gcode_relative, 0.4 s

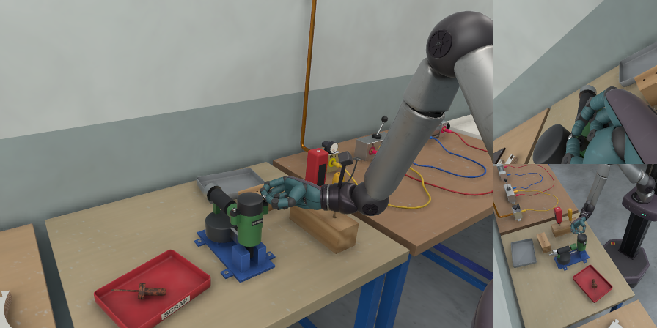R 589 -120 1024, 59 78 -20, 80 -60 0, 0, tips 19 36 107, 19 54 107, 6 44 65, -10 42 58, -22 41 52. Camera 234 522 1455, 48 -77 -42, -84 -53 2

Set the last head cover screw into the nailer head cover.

G91 G1 X-0.7 Y-0.6 Z0.0
M100 (ring) 0.0 -1.0 1.0
M100 (little) -0.5 -0.2 1.6
